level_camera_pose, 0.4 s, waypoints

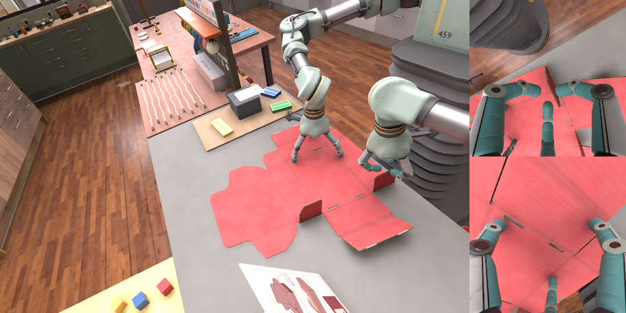R 129 635 643, -1 100 1, 92 1 39, 142, tips 0 -79 147, 69 37 146, -66 51 144. L 277 570 461, 14 99 6, 39 0 -92, 26, tips 0 22 133, 18 -10 133, -18 -10 133. Base. Camera 650, -16 68 72, 97 23 0
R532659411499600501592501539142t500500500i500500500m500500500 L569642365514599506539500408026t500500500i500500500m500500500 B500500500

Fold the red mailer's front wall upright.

R533662411499600500592500540129t500503501i487492504m505490504 L573636368502600499528499404039t500505500i505497500m494496500
